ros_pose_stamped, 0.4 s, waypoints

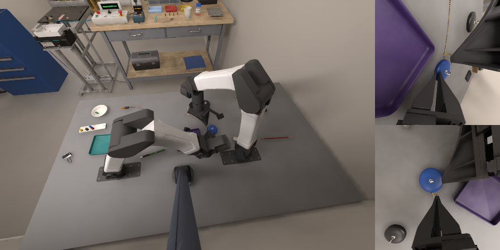R 250 -157 39, -19 -10 -98, -72 69 7, 2. L 203 -162 18, 57 -46 -68, 39 -58 72, 7. Camera -93 -9 629, 51 -6 -86, -13 -99 0
right_pose: {position: {x: 0.2497, y: -0.1570, z: 0.0388}, orientation: {x: 0.394, y: -0.912, z: 0.009, w: 0.111}}
right_gripper: {position: 0.0019}
left_pose: {position: {x: 0.2032, y: -0.1621, z: 0.0181}, orientation: {x: 0.864, y: 0.305, z: 0.207, w: 0.342}}
left_gripper: {position: 0.0068}

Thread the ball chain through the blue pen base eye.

right_pose: {position: {x: 0.2592, y: -0.1461, z: 0.0348}, orientation: {x: 0.394, y: -0.912, z: 0.009, w: 0.111}}
right_gripper: {position: 0.0014}
left_pose: {position: {x: 0.2026, y: -0.1617, z: 0.0182}, orientation: {x: 0.864, y: 0.305, z: 0.207, w: 0.342}}
left_gripper: {position: 0.0067}
